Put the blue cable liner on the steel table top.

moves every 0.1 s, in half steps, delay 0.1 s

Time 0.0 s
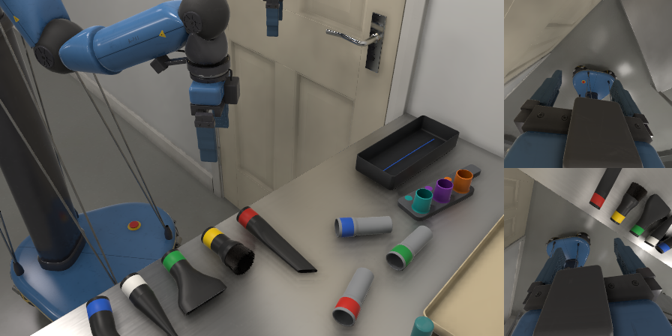C538 R481627430500600500485500401094e412593461 L513626557500600500486500401094e438589574

hold
B502498495
B508494483
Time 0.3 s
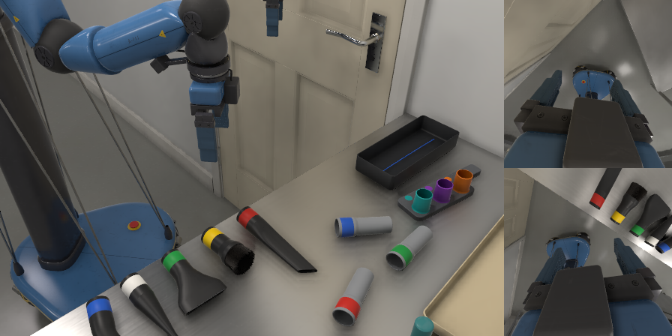C538 R481627430500600500485500401094e412593461 L513626556500600500486500401094e438589574

B515488468
B521482455
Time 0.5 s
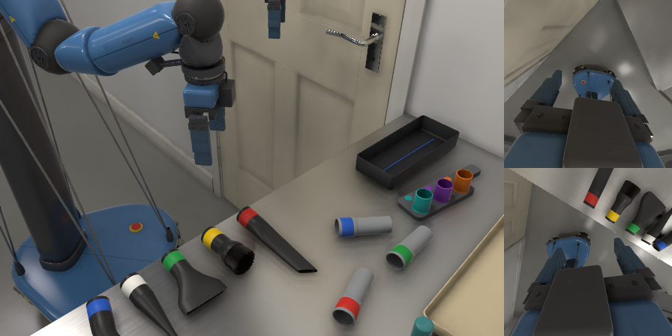C538 R479626425500600499482500402094e412593458 L515626550500600499482499402094e440589571

B524479447
B525478445
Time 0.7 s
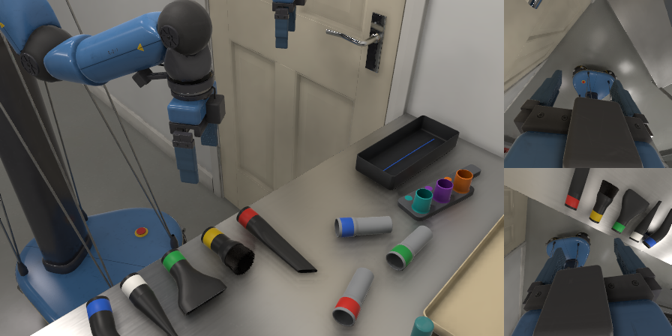C538 R475626411500600499474500403094e410593451 L520626533500600499475499403094e446589561

B523479448
B519483456
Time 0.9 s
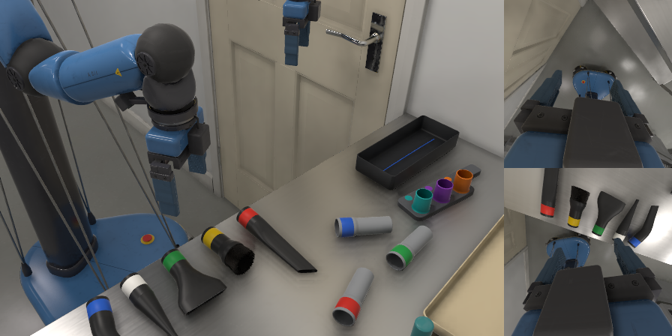C538 R469627394500600500466500406094e408593441 L525627512500600500467500406094e453589548

B513489469
B506496485
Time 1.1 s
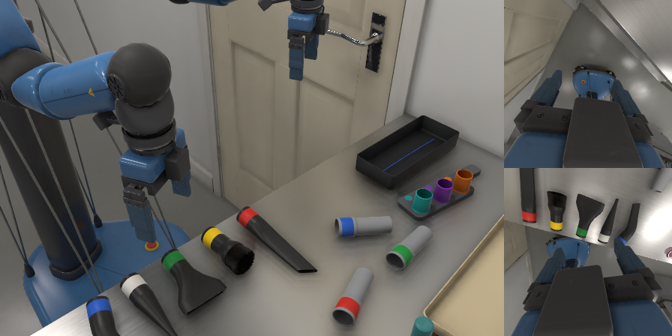C538 R464628383500600501460501408094e405593433 L527627497500600500461500408094e458589536

B503500496
B505501498
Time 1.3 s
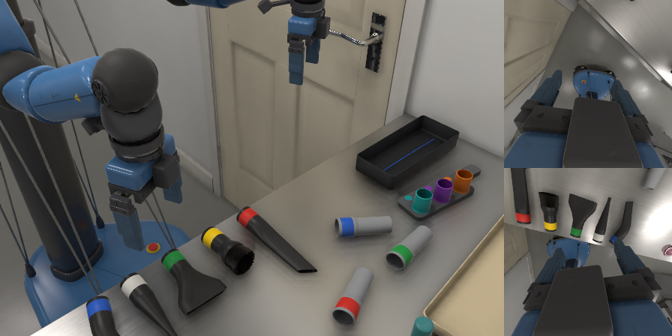C538 R462627381500600501459501409094e404593431 L527626494500600500459500409094e459589532

B509502496
B514503493
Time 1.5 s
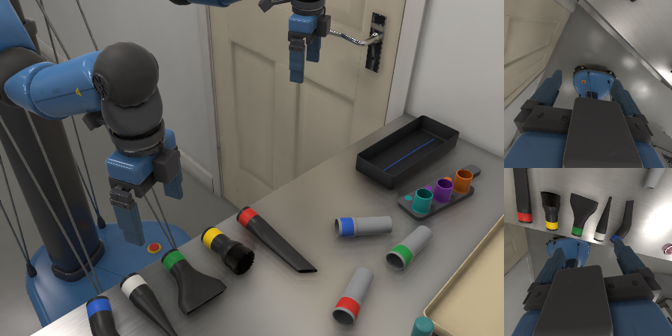C538 R462626382500600500459500409094e404593431 L527626495500600499459499409094e460589532

B519503491
B522503489
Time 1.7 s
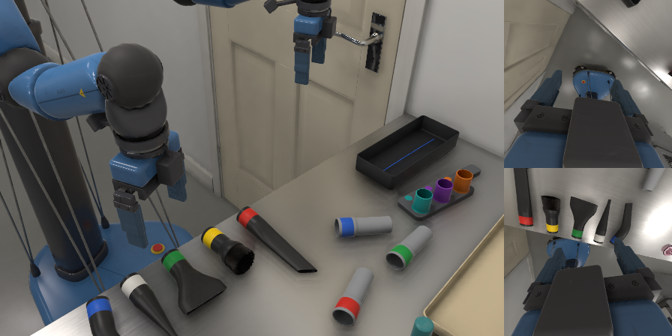C538 R464626380500600500457500410094e406593430 L531626492500600499458499409094e463589531

B524504487
B527504486
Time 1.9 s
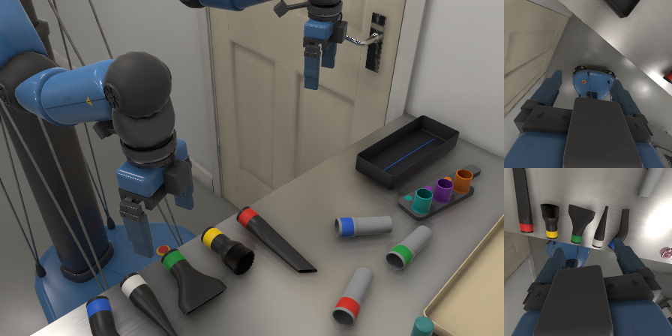C538 R467627376500600500456500410094e409593428 L536627487500600500456500410094e468589528

B529505485
B530505485
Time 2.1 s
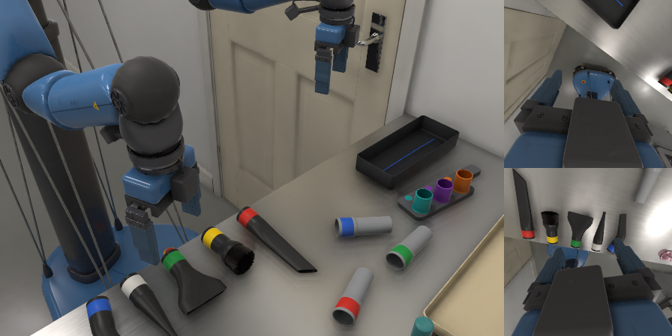C538 R470627373500600500454500411094e413593425 L541626482500600499454500411094e474589524

B532505484
B532505483
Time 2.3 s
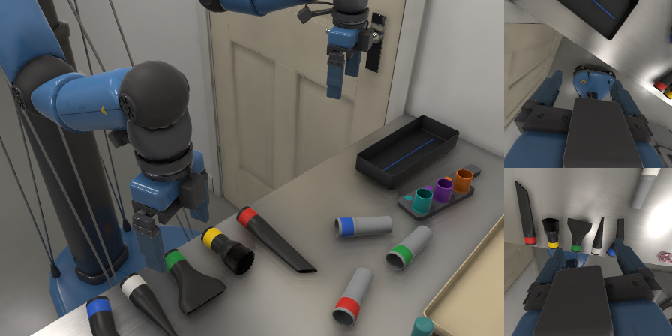C538 R473626369500600500452500412094e418593423 L547626477500600499452499412094e481589520

L501500498 B531505483
B530505484
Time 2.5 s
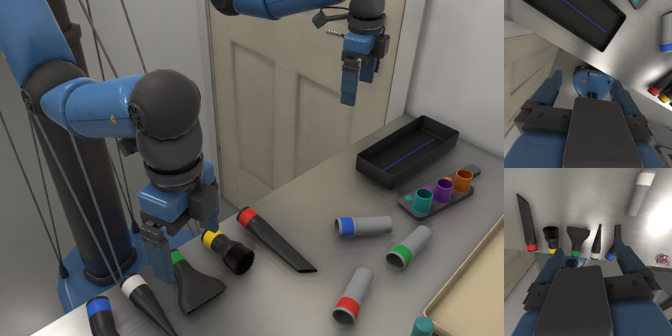C538 R476627364500600500449500414094e422593420 L553627470500600500450500414094e488589515

B529505485
B527505487
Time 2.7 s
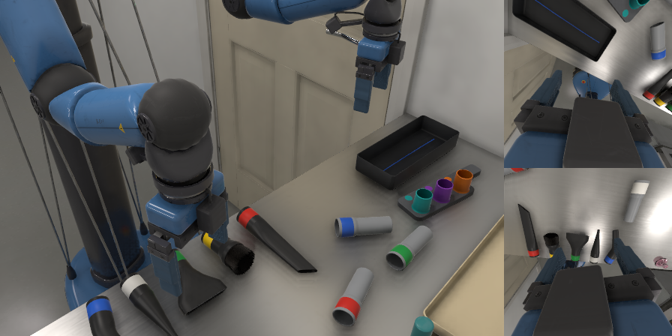C538 R479627360500600500447500415094e427593417 L558627464500600500448500415094e495589511

B524504488
B521503489
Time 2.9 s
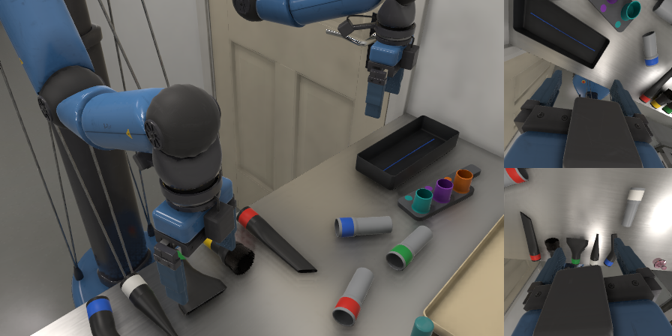C538 R482627357500600500446500416094e431593414 L563626459500600500446500416094e501589507

B517503491
B513502493
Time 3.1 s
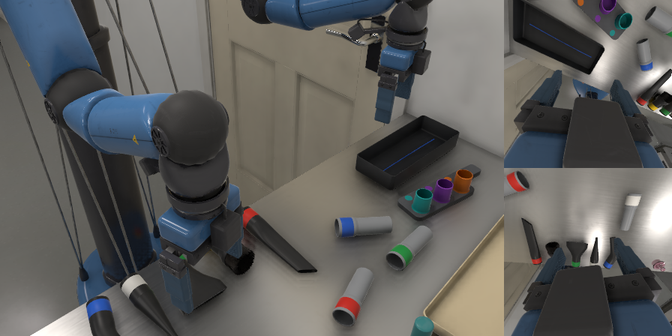C538 R484627354500600500444500417094e434593412 L567627454500600500445500417094e505589503

B509502495
B505501498
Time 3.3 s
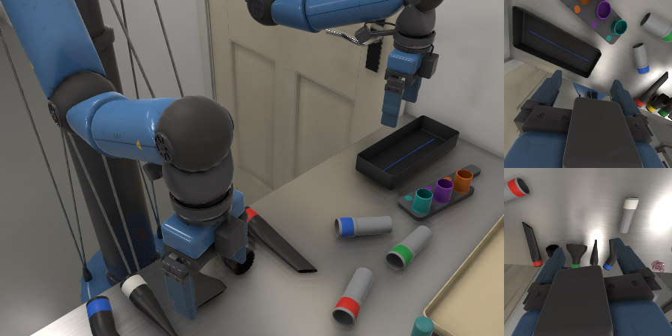C538 R485627352500600500443500418094e435593411 L569627452500600500444500417094e508589501

R497496503
hold
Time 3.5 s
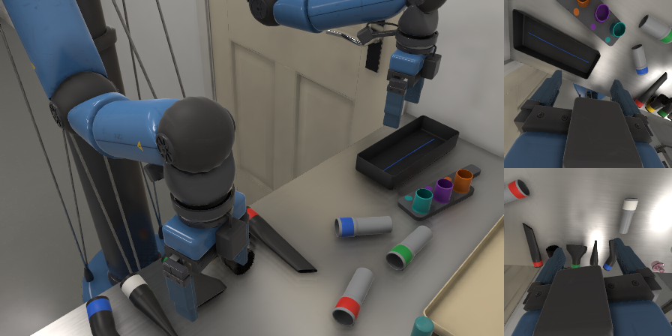C538 R485627351500600500443500418094e436593410 L569627451500600500444500417094e509589500

hold
hold
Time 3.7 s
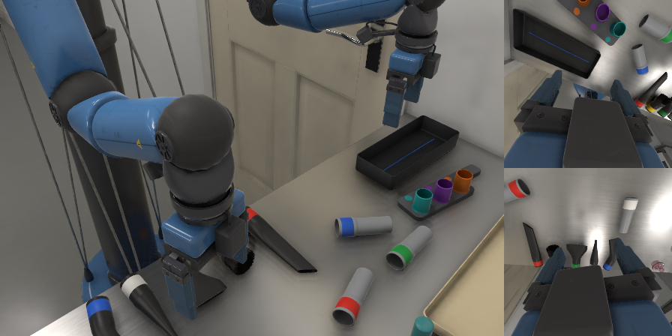C538 R485627352500600500443500418094e436593410 L569626452500600500444500417094e509589500

hold
hold
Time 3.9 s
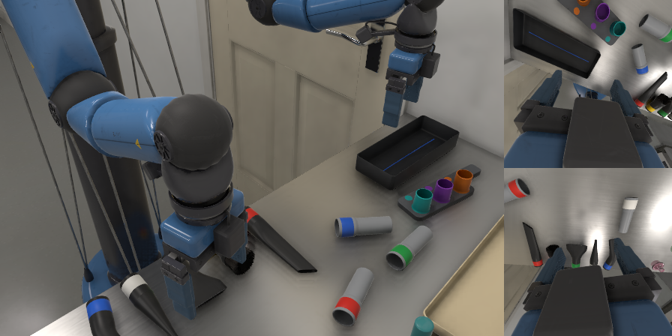C538 R485627352500600500443500418094e436593410 L569626451500600500444500417094e509589500

L504502506500492500496
L508506513500484500489
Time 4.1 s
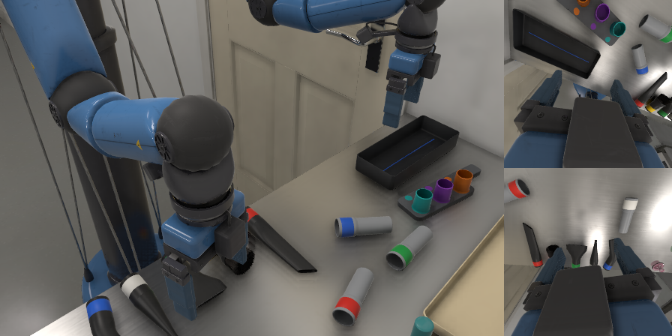C538 R485627352500600500443500418094e436593410 L569626451500600500444500417094e509589500

L511510518500474500500
L514512522500468500482
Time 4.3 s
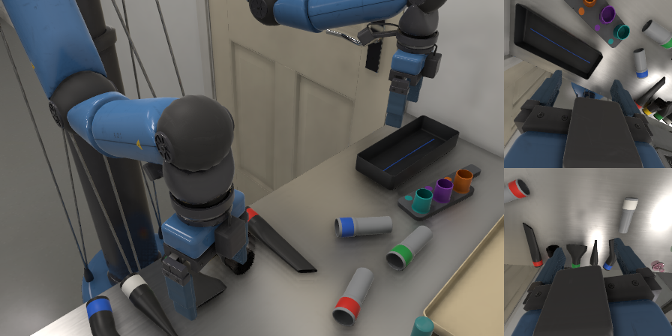C538 R485627352500600500443500418094e436593410 L570627453500600500451500413093e509589501

L517512523500466500500
L517514523500464500493
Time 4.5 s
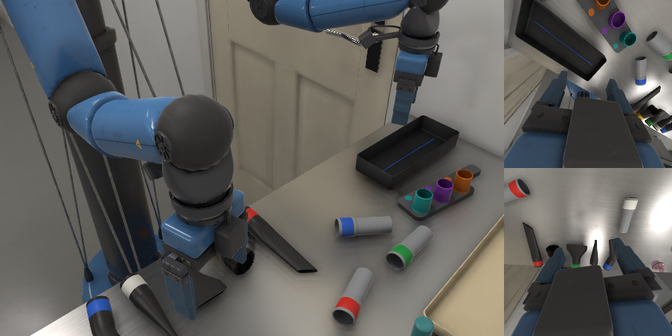C538 R485627352500600500443500418094e436593410 L572629456500600500463500407076e510589502

L517514525500464500500
L515514524500466500493
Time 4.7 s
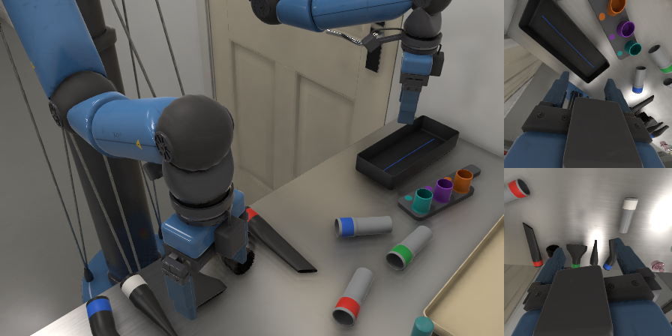C538 R485627352500600500443500418094e436593410 L574631458500600500476499403069e510589503

L516516522501466498500
L516518522501464498493
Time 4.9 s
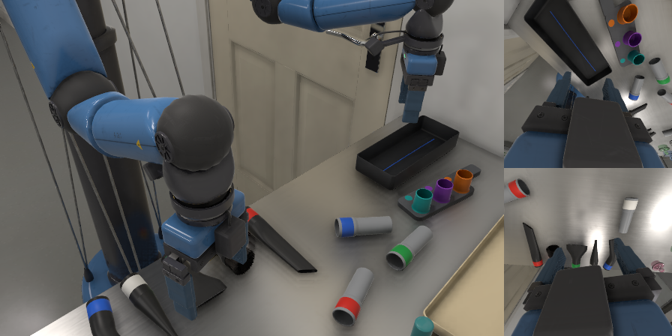C538 R485627352500600500443500418094e436593410 L576632461500600500490500401062e511590504

L516518520500464500500
L514518520500464500493
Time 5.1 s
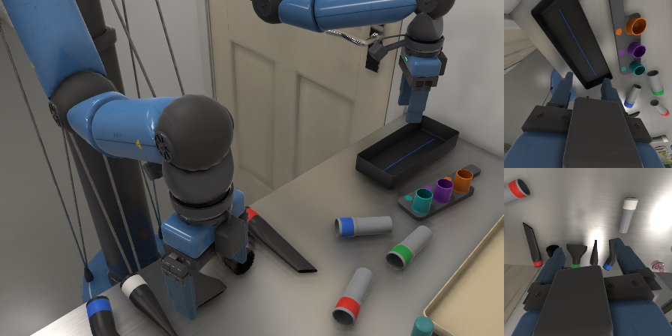C538 R485627352500600500443500418094e436593410 L577634463500600500504500400055e511590505

L514520520500466500500
L512522519500466500492
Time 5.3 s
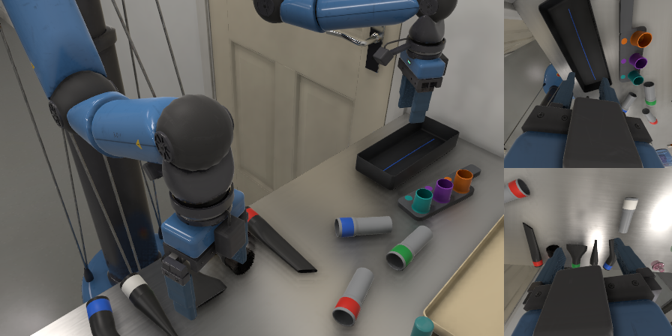C538 R485627352500600500443500418094e436593410 L579637465500600500518500402048e511590506

L511524517500466500500
L512524515501464498500
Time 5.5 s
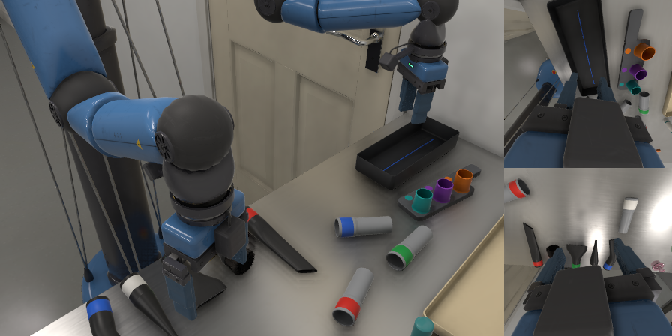C538 R485627352500600500443500418094e436593410 L581639468500600500531500405040e512590507

L510526514501464498500
L507528511500466500500
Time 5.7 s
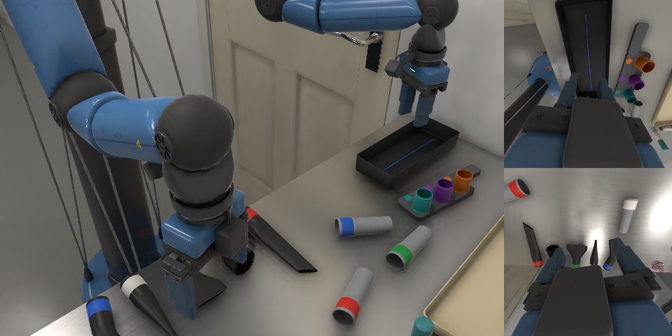C538 R485627352500600500443500418094e436593410 L582642469500600500544500410040e512590508

L504524508500470500500
L502520505500476500500
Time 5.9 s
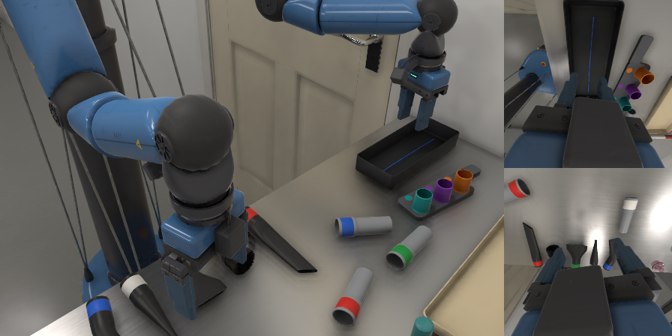C538 R485627352500600500443500418094e436593410 L582646470500600500555500416040e513590508

L503522503500486500500
L501520503500494500500
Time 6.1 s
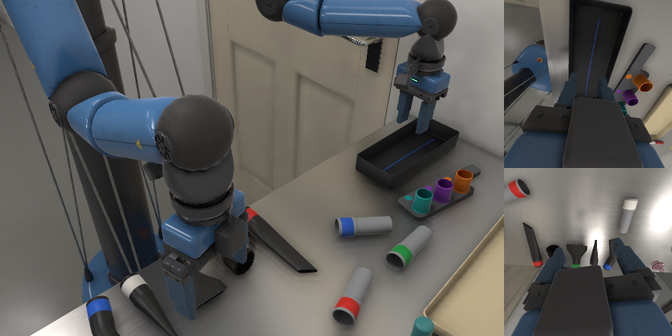C538 R485627352500600500443500418094e436593410 L583648471499600500562500421040e513590509

L499512502
hold
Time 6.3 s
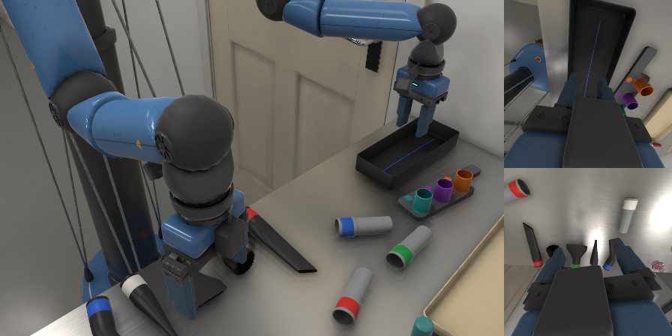C538 R485627352500600500443500418094e436593410 L583650471499600500563500422040e513590509

hold
L500498500
hold
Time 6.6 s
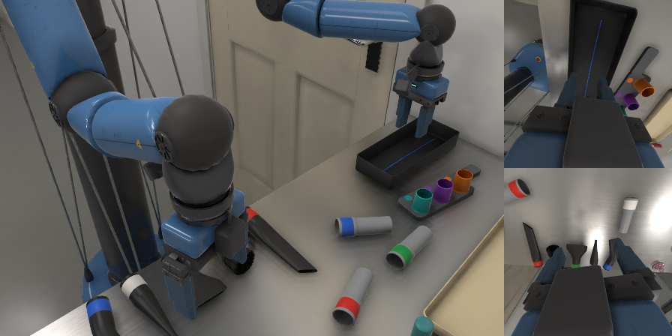C538 R485627352500600500443500418094e436593410 L583650471500600500563500422040e513590509

hold
L501522496500498500482
L500546494
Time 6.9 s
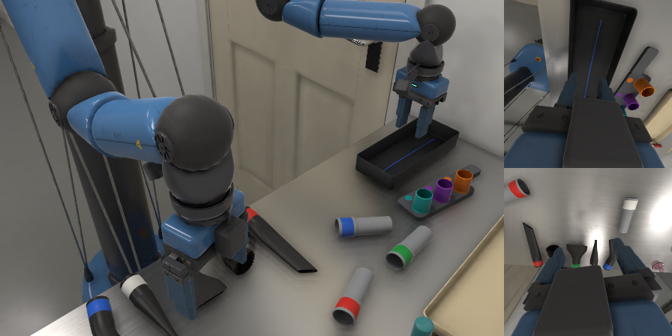C538 R485627352500600500443500418094e436593410 L583651471500600500563500422040e513590509

L498556493
L498552493
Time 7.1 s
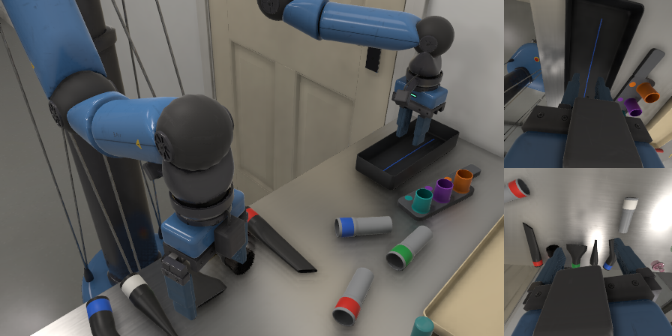C538 R485627352500600500443500418094e436593410 L583657470499600500563501423025e513589508

L499540496
L501526498
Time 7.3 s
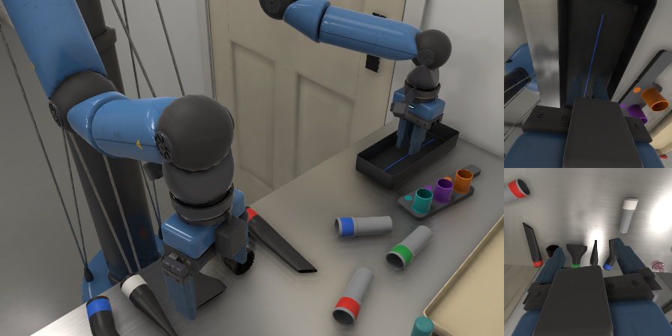C538 R485627352500600500443500418094e436593410 L583663469499600500563501423022e514589507

L501512498
hold
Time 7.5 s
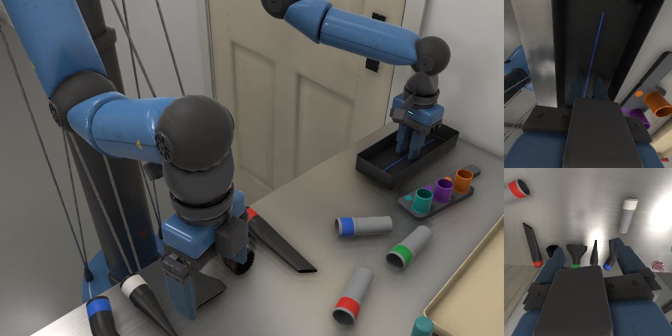C538 R485627352500600500443500418094e436593410 L583665469499600500564501423022e515588507

hold
hold
hold
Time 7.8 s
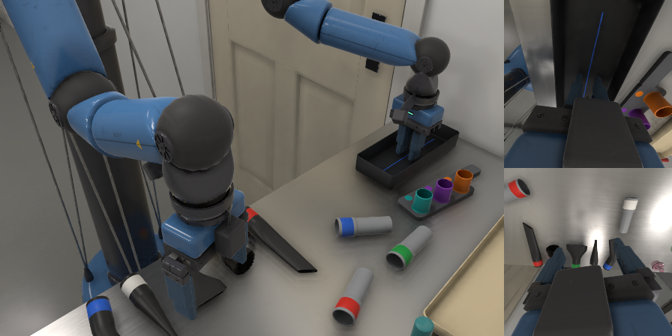C538 R485627352500600500443500418094e436593410 L583665469500600500564500423022e515588506

L499504502
L500508500
L500510500
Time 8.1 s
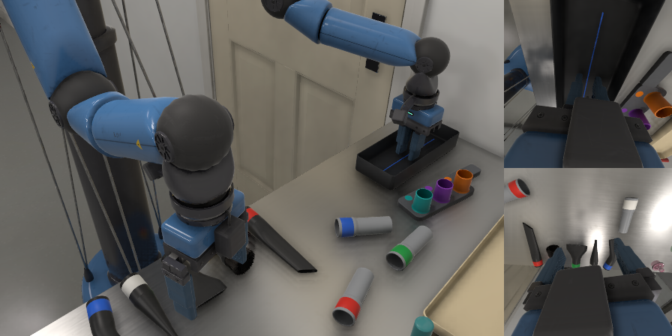C538 R485627352500600500443500418094e436593410 L583666469499600500564500423022e515588507

L500510500
L500512500
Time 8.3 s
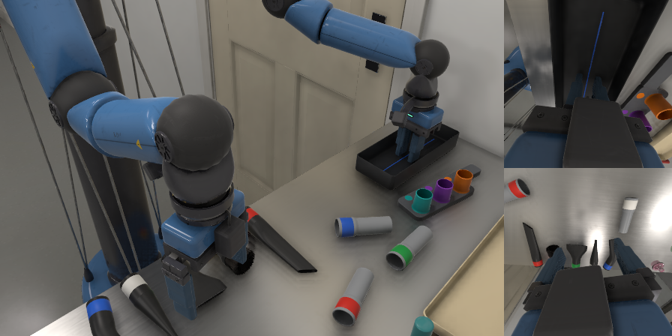C538 R485627352500600500443500418094e436593410 L583667469499600500564500423022e516588506

L500500500
hold
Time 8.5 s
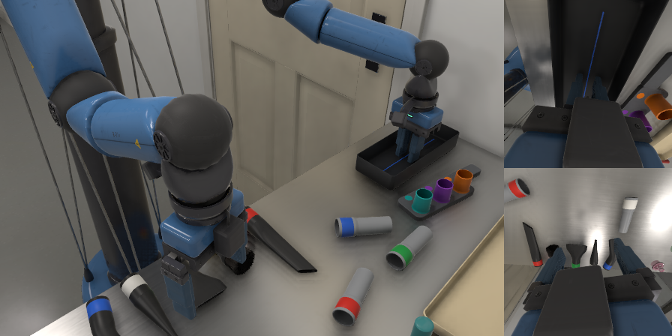C538 R484626352500600500443500418094e436593410 L583667469500600500564500423022e516587506

hold
L500500500
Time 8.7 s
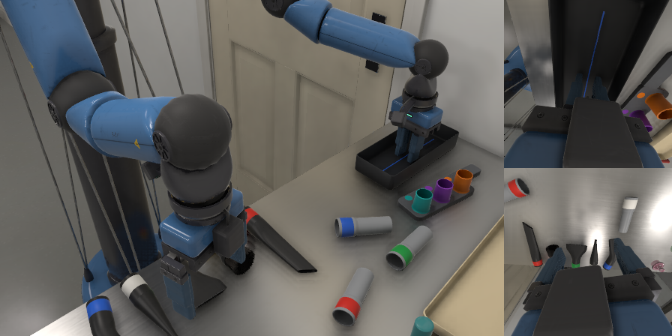C538 R484627352500600500443500418094e436593410 L583667469500600500564500423022e516588506

hold
hold
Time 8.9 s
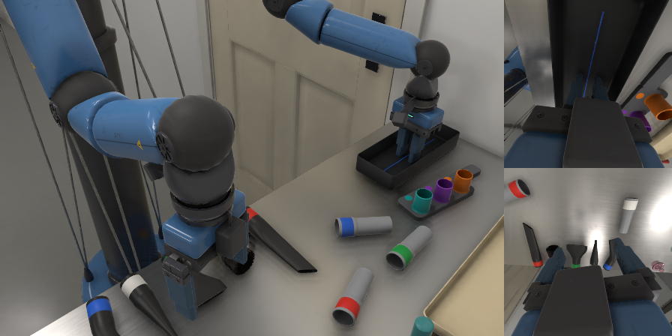C538 R485627352500600500443500418094e436593410 L583667469500600500564500423022e516588506

L497500501500502500478
hold
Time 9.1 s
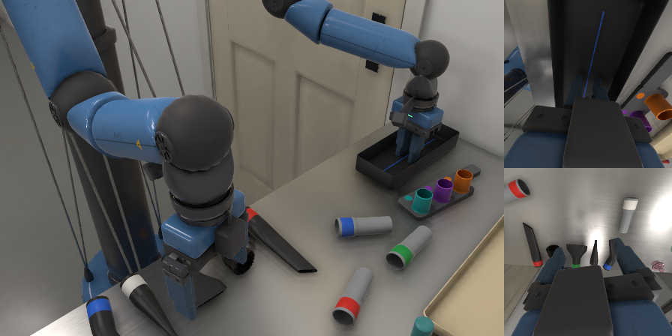C538 R485627352500600500443500418094e436593410 L583667469500600500564500423022e516588506

hold
hold
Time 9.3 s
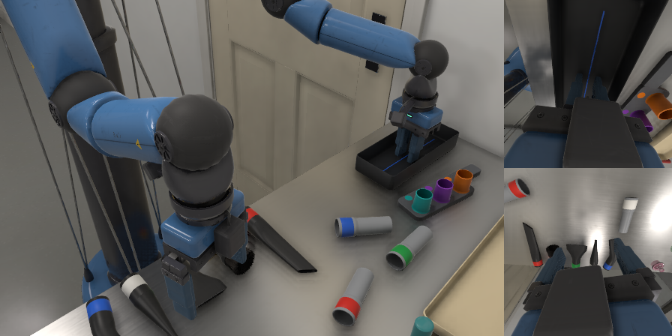C538 R485627352500600500443500418094e436593410 L583667469500600500563500422022e515588506

hold
hold
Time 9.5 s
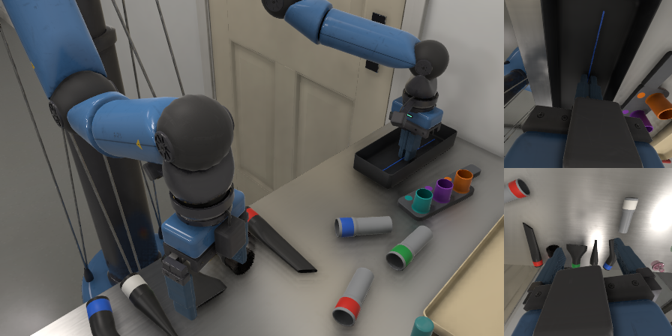C538 R485627352500600500443500418094e436593410 L583667469500600500563500422001e515588506

hold
hold
L500486500
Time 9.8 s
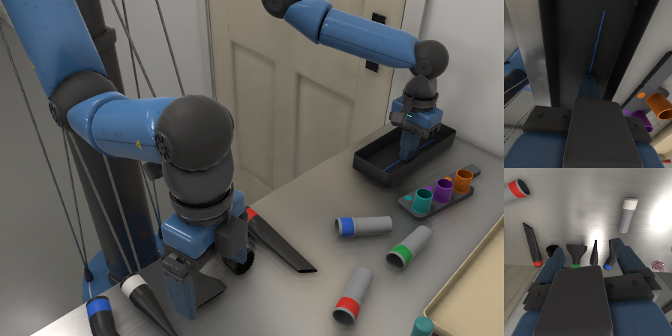C538 R485627352500600500443500418094e436593410 L583667469500600500563500422000e516588506

L500468500
L500452500
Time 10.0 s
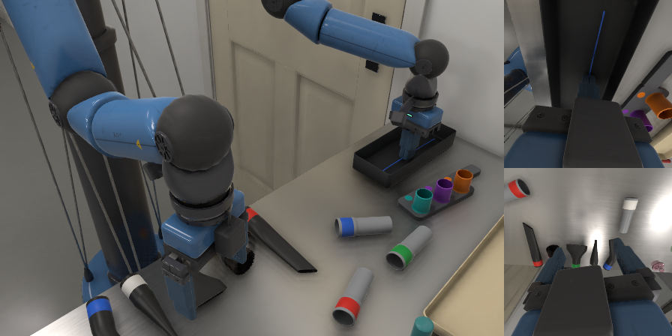C538 R485627352500600500443500418094e436593410 L583665469500600500563500422000e515588507

L500442500
L499448502
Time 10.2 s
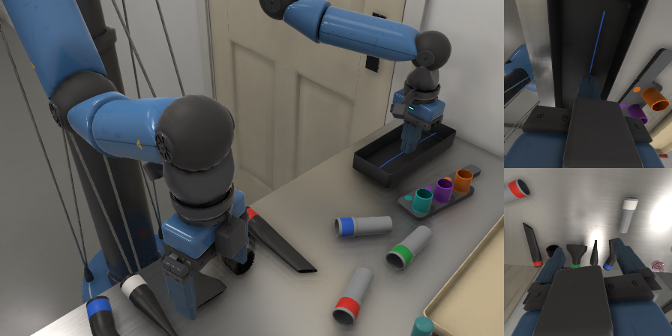C538 R485627352500600500443500418094e436593410 L583660469500600500563500422000e514589507

L499462502
L500480500
